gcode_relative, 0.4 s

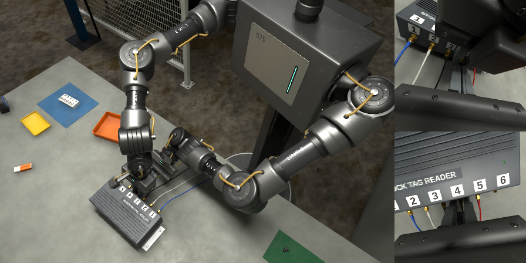R 613 -49 896, 20 -2 -98, 28 -96 7, 15. L 585 -56 898, 87 12 -48, 27 -93 27, 2. Base. Camera 668 385 1786, -34 -48 -81, -82 57 0

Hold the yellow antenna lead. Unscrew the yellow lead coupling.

T1 G91 G1 X1.2 Y-4.0 Z0.9 A30.5 B8.3 C2.6 S15.4
T2 G91 G1 X0.2 Y-0.7 Z-0.1 A0.0 B0.0 C0.0 S0.3
